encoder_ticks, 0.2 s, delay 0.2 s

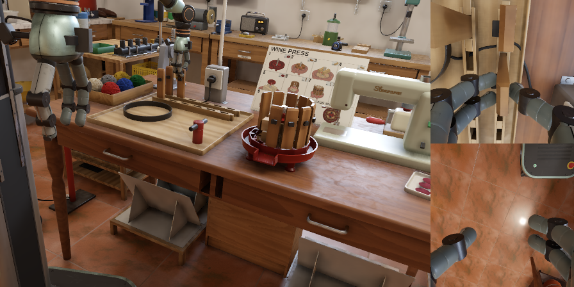R joints -30 7 138 0 -108 -89, 246 -270 279, 0 -9 -100, -5 99 -9, 54, tips 0 -36 145, 12 35 146, -12 35 146. L joints -8 55 40 73 -58 -159, 230 717 141, 0 0 -100, 36 93 0, 10, tips 0 14 146, 12 -13 147, -12 -12 147. Torso joints 945. Base. Camera 503 -714 470, -7 91 -41, 99 11 8
1705,2123,3620,2053,818,1031,54,0,-36,145,12,35,146,-12,35,146,1956,2676,2498,2878,1384,237,10,0,14,146,12,-13,147,-12,-12,147,945,0,0,2048

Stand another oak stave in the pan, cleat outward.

1705,2125,3620,2055,818,1032,55,0,-37,145,12,35,146,-12,35,146,1862,2731,2601,2939,1388,301,0,0,-7,136,12,0,141,-12,4,140,945,0,0,2048
